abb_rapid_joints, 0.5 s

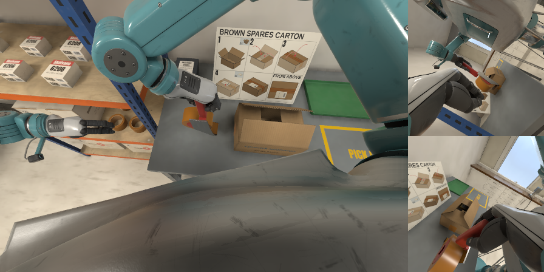R joints 112 -1 -109 102 113 -107 -144, 347 -65 302, 23 -11 -97, -40 -92 0, 16, tips 15 31 124, 20 61 124, 4 63 125. L joints 89 67 -123 93 -2 59 35, 385 231 206, 20 -62 -76, 30 77 -56, 0, tips 12 -42 122, 22 -49 125, 4 -51 126. Torso joints 379. Base. Head -13 65. Camera 105 -13 633, 40 -10 -91, -23 -97 0
T_ROB_R: MoveAbsJ [112.1,-1.3,-108.5,102.1,112.9,-107.3,-143.8], vmax, fine, tool0;
T_ROB_R: g_MoveTo 16.1;
T_ROB_R: Set_thumb [14.9,30.8,123.9];
T_ROB_R: Set_index [19.5,61.4,124.4];
T_ROB_R: Set_middle [4.2,62.5,124.5];
T_ROB_L: MoveAbsJ [89.5,67.5,-122.9,93.5,-1.5,59.2,34.9], vmax, fine, tool0;
T_ROB_L: g_MoveTo 0.0;
T_ROB_L: Set_thumb [11.8,-42.3,122.3];
T_ROB_L: Set_index [21.7,-48.8,125.2];
T_ROB_L: Set_middle [3.9,-50.9,125.5];
Set_torso [379.2];
Set_base [0.0,0.0,0.0];
Set_head [-13.4,65.4];

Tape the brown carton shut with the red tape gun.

T_ROB_R: MoveAbsJ [112.1,-1.3,-108.5,102.0,112.8,-107.4,-143.8], vmax, fine, tool0;
T_ROB_R: g_MoveTo 1.4;
T_ROB_R: Set_thumb [19.2,62.9,109.8];
T_ROB_R: Set_index [20.3,42.8,116.7];
T_ROB_R: Set_middle [4.5,52.5,120.8];
T_ROB_L: MoveAbsJ [89.4,67.4,-122.9,93.3,-1.4,59.2,34.8], vmax, fine, tool0;
T_ROB_L: Set_thumb [12.2,-43.7,122.3];
T_ROB_L: Set_index [22.1,-48.2,124.4];
T_ROB_L: Set_middle [4.5,-49.3,124.7];
Set_base [6.2,7.6,-2.9];
Set_head [-13.3,65.3];
